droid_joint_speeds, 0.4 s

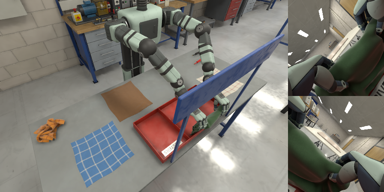R joints 96 -3 24 59 17 28 -1, 726 -80 100, 43 10 -89, 90 -13 42, 10, tips 9 23 104, 17 49 106, 3 43 106, -10 38 102. L joints 93 4 32 57 6 23 -29, 730 74 98, 41 -10 -91, -90 12 -42, 22, tips 14 -9 105, 17 -48 105, 3 -40 106, -11 -40 103. Torso joints 837. Base. Camera 901 -571 770, -57 39 -72, 57 82 -1

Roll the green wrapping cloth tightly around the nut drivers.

[-0.05, -0.01, 0.00, 0.01, 0.01, -0.02, 0.01, 1.00, 0.000, 0.000, 0.000, 0.000, 0.000, 0.000, 0.000, 0.000, 0.000, 0.000, 0.000, 0.000, -0.04, 0.00, -0.01, 0.00, 0.02, -0.05, 0.02, 0.90, 0.000, 0.000, 0.000, 0.000, 0.000, 0.000, 0.000, 0.000, 0.000, 0.000, 0.000, 0.000, 0.000, 0.000, 0.000, 0.000]
